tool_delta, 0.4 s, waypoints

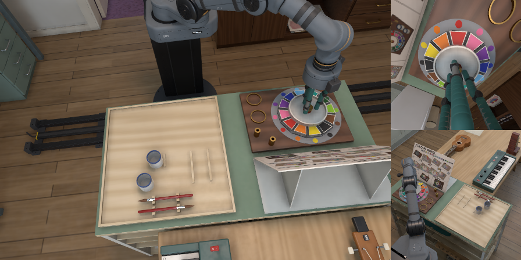R 353 810 549, 7 100 -7, -98 8 17, 35. Base. Camera 880, -6 87 50, 100 7 0

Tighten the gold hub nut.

R500500500500500396500 B500500500
